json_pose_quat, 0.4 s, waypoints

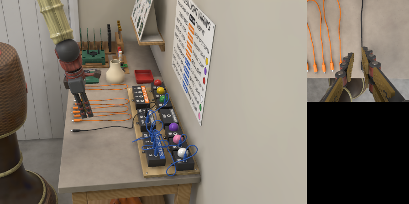R 415 -351 96, 20 8 -98, -21 -97 -12, 19. Base. Camera 234 -1509 831, 32 80 -51, 94 -34 5
{"arm": {"position": [0.415, -0.351, 0.096], "rotation": [0.052, -0.988, 0.112, -0.096], "gripper": 0.019}, "base": [0.000, 0.000, 0.000]}

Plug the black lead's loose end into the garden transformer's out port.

{"arm": {"position": [0.385, -0.347, 0.057], "rotation": [0.000, -0.994, 0.111, 0.023]}}
